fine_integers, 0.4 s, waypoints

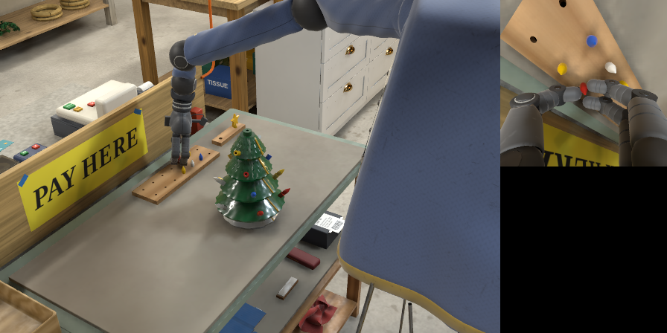R 959 -357 31, 4 23 -97, -70 70 14, 4, tips 0 -15 158, 15 14 160, -15 10 160. Base. Camera -152 899 1070, 46 -70 -54, -85 -53 -3
95913,-35747,3096,-11313,27794,3005,424,0,-1483,15836,1517,1416,16014,-1517,967,15958,0,0,0

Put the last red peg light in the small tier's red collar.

95913,-35747,6096,-11369,27867,2940,267,0,-1409,15803,1517,1256,16057,-1517,1010,16033,8,0,5
